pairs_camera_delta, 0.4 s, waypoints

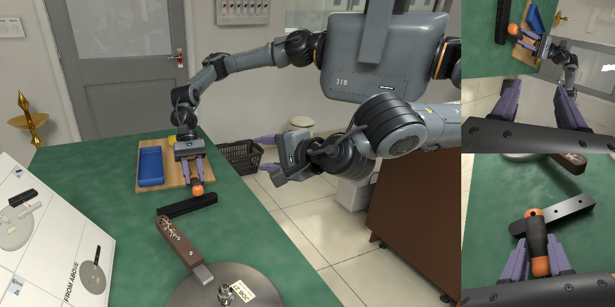R -107 80 841, 21 92 -34, -96 13 -24, 31. L 75 -1 637, -55 -3 83, -21 -96 -18, 52. Base. Camera 499, 0 -89 -45

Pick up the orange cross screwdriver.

R: position x=+64 y=-66 z=-68 rotation rx=-7.5 ry=-9.2 rz=-8.0 grip=-31 | L: position x=+0 y=+0 z=+0 | base forward=+0 left=+0 turn_left=+0.0
